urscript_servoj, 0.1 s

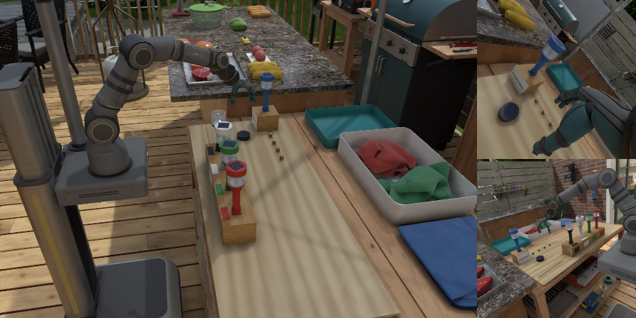R joints -8 26 19 89 -25 32 25, 563 209 212, 0 0 -100, 97 25 0, 73, tips 13 -4 104, 20 82 105, 5 82 105. Torso joints 532. Base. Camera 281 -1167 872, 16 82 -55, 98 -19 0
servoj([-0.1430, 0.4519, 0.3252, 1.5553, -0.4339, 0.5502, 0.4414])
rq_move(23)
set_thumb([0.013, -0.004, 0.104])
set_index([0.020, 0.082, 0.105])
set_middle([0.005, 0.082, 0.105])
set_torso([0.532])
set_base([0.000, 0.000, 0.0000])

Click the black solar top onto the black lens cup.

servoj([-0.2976, 0.6120, 0.2339, 1.4614, -0.5441, 0.4937, 0.6008])
rq_move(21)
set_index([0.020, 0.083, 0.105])
